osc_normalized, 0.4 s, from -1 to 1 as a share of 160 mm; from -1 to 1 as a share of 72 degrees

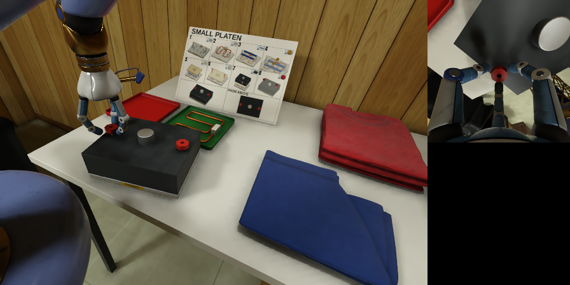R 429 145 102, 1 0 -100, -89 -46 -1, 40, tips 0 -28 146, 24 14 147, -25 15 147. Camera 109 -271 416, 74 30 -60, 42 -90 7

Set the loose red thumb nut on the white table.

[-0.005, -0.004, 0.000, 0.006, 0.000, -0.667, 0.43, 0.000, 0.000, 0.000, 0.000, 0.000, 0.000, 0.000, 0.000, 0.000]
